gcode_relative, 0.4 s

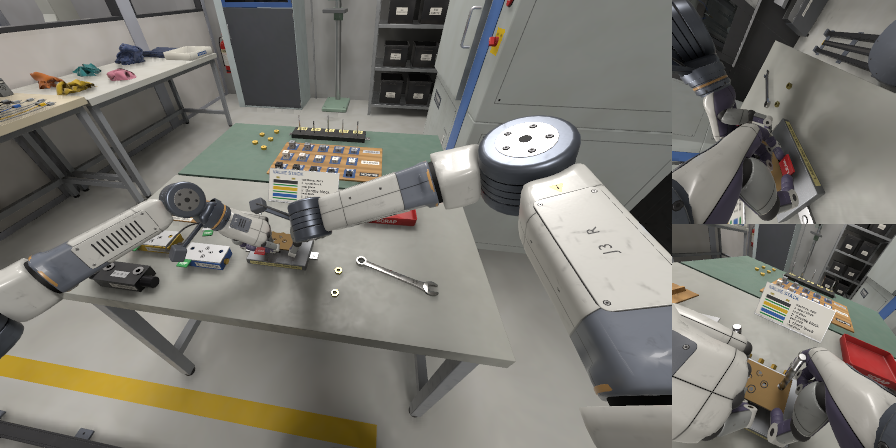R 586 83 49, 6 31 -95, 98 -19 0, 31, tips 16 16 112, 16 77 113, 6 45 63, -10 43 56, -22 42 51. L 567 168 44, 33 -6 -94, 19 98 0, 13, tips 17 -27 107, 18 -65 108, 6 -44 65, -10 -42 58, -22 -41 53. Base. Head -2 43. Camera 133 -3 532, 73 -3 -68, -4 -100 0

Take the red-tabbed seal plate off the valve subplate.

T1 G91 G1 X0.8 Y-0.5 Z30.8 A0.0 B0.0 C0.0 S15.9
T2 G91 G1 X0.0 Y0.6 Z29.9 A0.0 B0.0 C0.0 S0.0
T2 M100 (thumb) 0.6 -1.0 -0.9
T2 M100 (index) 0.3 0.1 -0.8
T2 M100 (middle) 0.0 0.0 -2.0
T2 M100 (little) -0.2 -1.0 0.1
